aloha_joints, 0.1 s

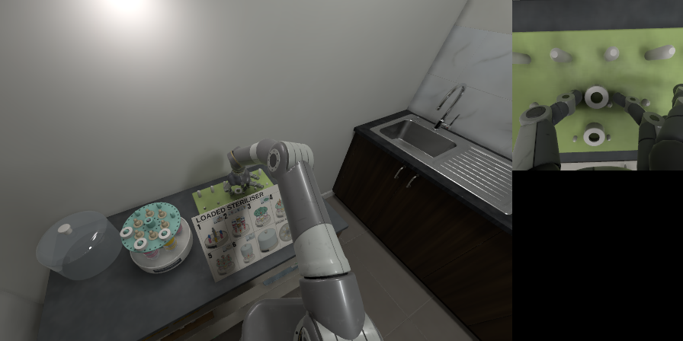R joints -7 67 22 68 -42 46 92, 751 237 38, 16 6 -98, 37 -93 0, 55, tips 0 -40 176, 30 124 157, 0 38 178, -30 125 157. Torso joints 854. Base. Camera 22 155 906, 71 -1 -70, -2 -100 0
[-0.115, 1.169, 0.378, 1.186, -0.731, 0.811, 1.606, 0.36, 0.000, -0.040, 0.176, 0.030, 0.124, 0.157, 0.000, 0.038, 0.178, -0.030, 0.125, 0.157, 0.854, 0.000, 0.000, 0.000]

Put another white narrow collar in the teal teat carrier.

[-0.116, 1.170, 0.378, 1.185, -0.731, 0.811, 1.606, 0.30, 0.000, -0.039, 0.176, 0.030, 0.124, 0.158, 0.000, 0.036, 0.178, -0.030, 0.125, 0.157, 0.854, 0.000, 0.000, 0.000]
